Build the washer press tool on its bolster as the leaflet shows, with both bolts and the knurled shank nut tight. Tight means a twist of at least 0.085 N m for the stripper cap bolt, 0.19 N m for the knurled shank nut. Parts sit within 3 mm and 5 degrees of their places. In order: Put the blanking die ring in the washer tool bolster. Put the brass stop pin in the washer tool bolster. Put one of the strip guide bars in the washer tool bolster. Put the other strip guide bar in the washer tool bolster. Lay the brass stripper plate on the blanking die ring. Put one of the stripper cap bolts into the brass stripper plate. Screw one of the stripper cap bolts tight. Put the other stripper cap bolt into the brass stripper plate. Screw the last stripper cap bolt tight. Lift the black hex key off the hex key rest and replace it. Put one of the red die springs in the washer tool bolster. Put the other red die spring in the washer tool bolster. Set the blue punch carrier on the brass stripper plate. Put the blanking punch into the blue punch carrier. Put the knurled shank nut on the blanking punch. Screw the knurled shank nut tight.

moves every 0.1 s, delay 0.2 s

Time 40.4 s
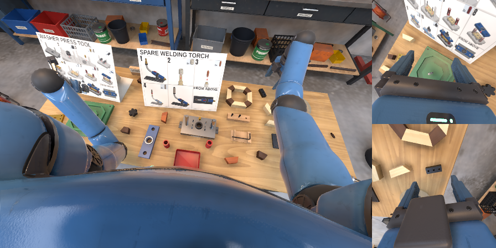C564 R617646386500600500483500599083e585599314 L369626358461577550592532523094e423641288

hold
hold
hold
hold
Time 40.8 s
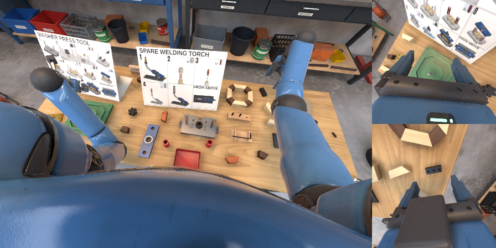C564 R617646386500600500483500599083e585599314 L369625358461577550592532523094e423641288

R500505500
R500511500
R501517500
R501520500
R500517499
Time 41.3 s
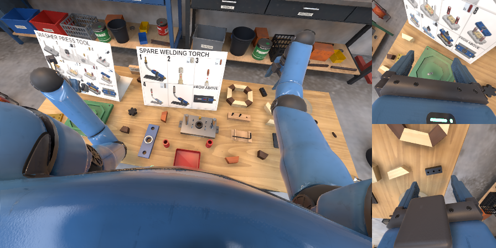C564 R617649387500600500483500599083e585600314 L369625358461577550592532523094e423641288

R500512499
R500506500
hold
hold
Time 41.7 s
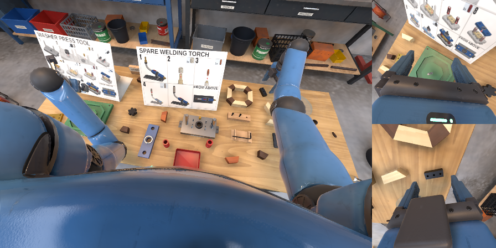C564 R617656386500600500483500599083e585601313 L369625358461577550592532523094e423641288

R500504500500500500492
R500508500
R500514500501499500500
R500518500
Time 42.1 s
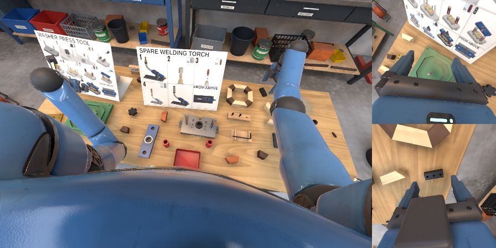C564 R617657386500600500483500599083e585601313 L369625358461577550592532523094e423641288

R500520500
R500517500500500500500
R499512500
R500507500
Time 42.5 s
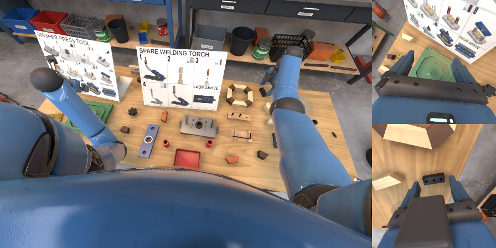C564 R617665386500600500482500598075e585601313 L369625358461577550592532523094e423641288

R500503500
hold
hold
R500500500500500500460
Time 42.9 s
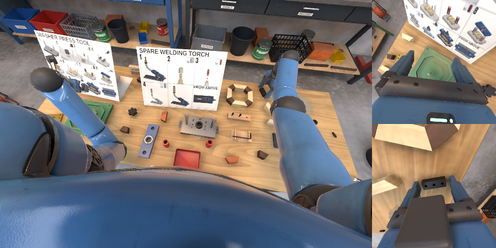C564 R617668386500600500482500598075e585600313 L369625358461577550592532523094e423641288

R500500500500500500460
R500499500500500500460
R500499499500500500460
R500500499500500500490
R500500500500500500490
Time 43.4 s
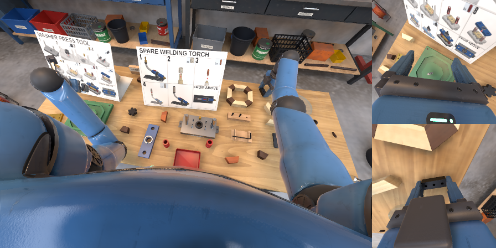C564 R617668386500600500482500598058e585600313 L369625358461577550592532523094e423641288

R500500500500500500490
hold
hold
hold
